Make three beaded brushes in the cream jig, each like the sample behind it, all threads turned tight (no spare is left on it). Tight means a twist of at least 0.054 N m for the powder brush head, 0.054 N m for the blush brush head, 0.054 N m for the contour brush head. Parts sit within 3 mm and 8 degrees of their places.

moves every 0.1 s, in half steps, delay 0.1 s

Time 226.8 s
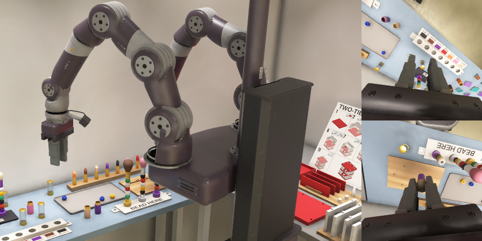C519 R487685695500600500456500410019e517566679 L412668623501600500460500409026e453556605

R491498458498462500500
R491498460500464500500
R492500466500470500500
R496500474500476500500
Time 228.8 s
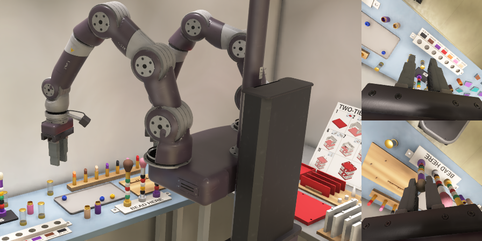C519 R486689683500600500494500400019e514568673 L412668623501600500460500409026e453556605

R502508500500508500500
R502504500500544500500
R504498500500498500500
hold
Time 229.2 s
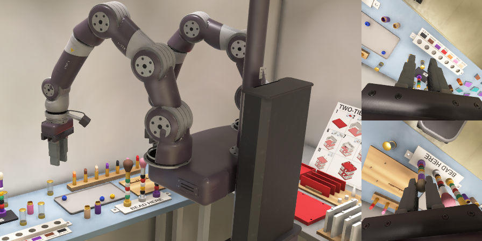C519 R485691683500600500481500402019e513569673 L412668623501600500460500409026e453556605

hold
hold
hold
hold
R502500500500544500500
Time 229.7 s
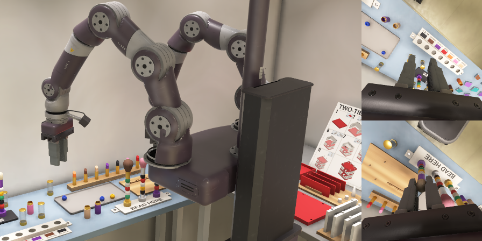C519 R486691683500600499492499400019e513569673 L412668623501600500460500409026e453556605

R502500500500588500500
R502498500500606500500
R502498500500608500500
R502500500500608500500
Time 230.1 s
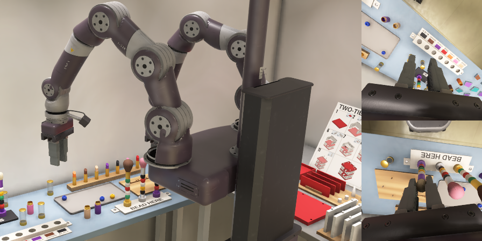C519 R485691683500600500437500423019e513569673 L412668623501600500460500409026e453556605

R502500498500608500500
R502498498500608500500
R502498500500608500500
R502498500500608500500
